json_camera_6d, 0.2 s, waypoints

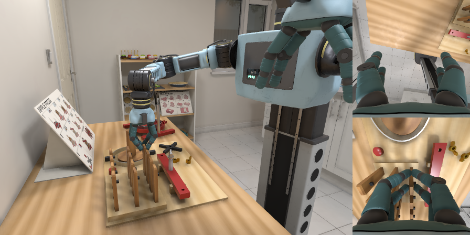R -115 93 754, -1 96 28, 95 -9 31, 0, tips 19 -7 131, 19 7 131, -19 11 132, -19 -12 132. L 195 -49 325, 0 96 28, -51 -24 82, 112, tips 19 66 131, 19 -66 131, -19 -66 131, -19 66 131. Base. Camera 1212, 0 -96 -28
{"right": {"position": [-0.115, 0.093, 0.754], "rotation": [-0.326, -0.269, 0.906, 0.945, -0.087, 0.314], "gripper": 0.000, "thumb": [0.019, -0.007, 0.131], "index": [0.019, 0.007, 0.131], "middle": [-0.019, 0.011, 0.132], "ring": [-0.019, -0.012, 0.132]}, "left": {"position": [0.195, -0.049, 0.325], "rotation": [-0.858, 0.146, -0.492, -0.514, -0.243, 0.823], "gripper": 0.112, "thumb": [0.019, 0.066, 0.131], "index": [0.019, -0.066, 0.131], "middle": [-0.019, -0.066, 0.131], "ring": [-0.019, 0.066, 0.131]}, "base": [0.000, 0.000, 0.000]}

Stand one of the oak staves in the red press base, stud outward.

{"right": {"position": [-0.116, 0.092, 0.753], "rotation": [-0.326, -0.269, 0.906, 0.945, -0.088, 0.314], "gripper": 0.000, "thumb": [0.019, 0.003, 0.125], "index": [0.019, -0.009, 0.122], "middle": [-0.019, -0.009, 0.122], "ring": [-0.019, 0.009, 0.122]}, "left": {"position": [0.195, -0.049, 0.325], "rotation": [-0.858, 0.147, -0.492, -0.513, -0.242, 0.823], "gripper": 0.112, "thumb": [0.019, 0.066, 0.131], "index": [0.019, -0.066, 0.131], "middle": [-0.019, -0.066, 0.131], "ring": [-0.019, 0.066, 0.131]}, "base": [0.000, 0.000, 0.000]}
